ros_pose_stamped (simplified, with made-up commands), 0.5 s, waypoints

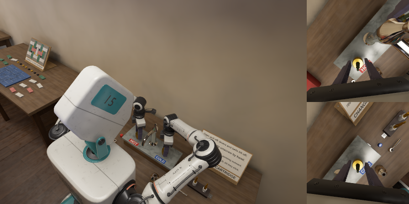R 451 -94 950, 0 0 -100, -81 -58 0, 53. L 437 108 949, 0 0 -100, -58 -82 0, 53. Base. Camera -149 -398 1886, 62 44 -65, 63 -77 7
right_pose: {position: {x: 0.4505, y: -0.0944, z: 0.9498}, orientation: {x: 0.889, y: -0.457, z: -0.002, w: 0.001}}
right_gripper: {position: 0.0533}
left_pose: {position: {x: 0.4369, y: 0.1079, z: 0.9493}, orientation: {x: 0.953, y: -0.303, z: 0.000, w: 0.001}}
left_gripper: {position: 0.0533}
base: {forward: 0.0000, left: 0.0000, turn_left: 0.000}

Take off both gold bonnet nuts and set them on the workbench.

right_pose: {position: {x: 0.4512, y: -0.0942, z: 0.9497}, orientation: {x: 0.826, y: -0.563, z: -0.002, w: 0.000}}
right_gripper: {position: 0.0133}
left_pose: {position: {x: 0.4368, y: 0.1079, z: 0.9491}, orientation: {x: 0.901, y: -0.434, z: 0.000, w: 0.001}}
left_gripper: {position: 0.0133}
base: {forward: -0.0001, left: 0.0000, turn_left: 0.000}
